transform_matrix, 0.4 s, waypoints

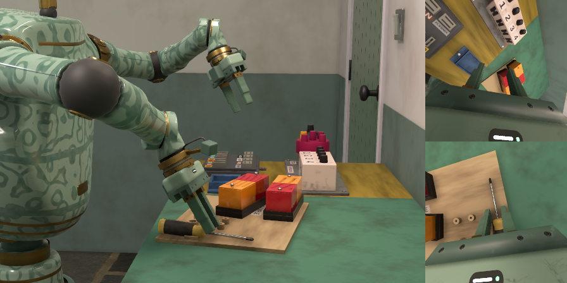R 480 -166 37, 50 -6 -86, -12 -99 0, 22. L 478 307 218, 45 -20 -87, 60 -65 46, 50. Base. Camera 691 -1354 414, -17 97 -17, 99 17 0
right matrix: 0.857 -0.121 0.501 0.480 -0.103 -0.993 -0.063 -0.166 0.505 0.002 -0.863 0.037; gripper: 0.022
left matrix: 0.659 0.603 0.449 0.478 0.732 -0.652 -0.199 0.307 0.173 0.460 -0.871 0.218; gripper: 0.050
base: 0.000 0.000 0.000

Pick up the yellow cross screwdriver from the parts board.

right matrix: 0.856 -0.123 0.501 0.487 -0.106 -0.992 -0.063 -0.167 0.505 0.001 -0.863 0.025
